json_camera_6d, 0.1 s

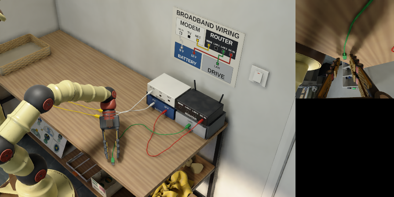R -167 260 1657, 9 99 -6, 99 -8 10, 34. Camera 1277, 0 -78 -62
{"arm": {"position": [-0.167, 0.260, 1.657], "rotation": [-0.091, 0.065, 0.994, 0.992, -0.081, 0.097], "gripper": 0.034}}

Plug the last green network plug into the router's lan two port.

{"arm": {"position": [-0.167, 0.268, 1.663], "rotation": [-0.092, 0.057, 0.994, 0.992, -0.082, 0.096], "gripper": 0.000}}
